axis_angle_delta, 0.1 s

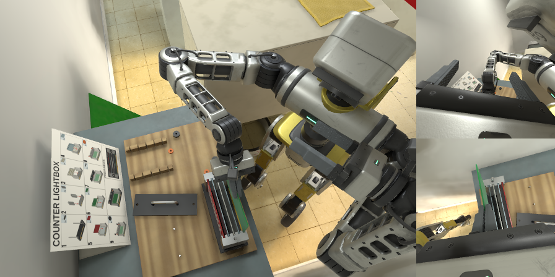R 388 -51 1115, 28 48 -83, 86 -51 0, 2. L 298 19 1430, 0 -100 -6, -84 3 -53, 110. Base. Camera 576 43 1845, -31 -34 -89, -69 72 -3

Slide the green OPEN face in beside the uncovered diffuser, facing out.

right position: 0.0 0.0 -0.4; gripper: 0.0
left position: 0.0 0.0 0.0
base: 0.0 0.0 0.0
